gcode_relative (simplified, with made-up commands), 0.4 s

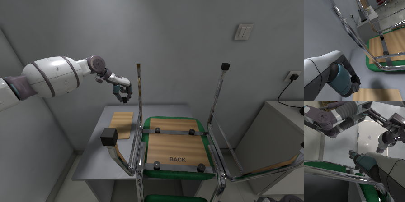R 441 -319 696, 62 69 -37, -61 72 33, 0, tips 83 118 98, 33 101 130, 7 105 137. L 862 166 966, 1 0 -100, -45 89 -1, 7, tips 21 -38 153, 24 -77 155, 9 -55 79. Base. Head 0 35. Camera 227 0 1399, 81 0 -58, 0 -100 0

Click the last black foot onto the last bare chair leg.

T2 G91 G1 X-15.0 Y-5.1 Z84.7 A0.3 B-0.1 C-4.5 S0.0
T2 M100 (thumb) 1.7 -0.3 -0.2
T2 M100 (middle) 0.0 -1.0 -0.9
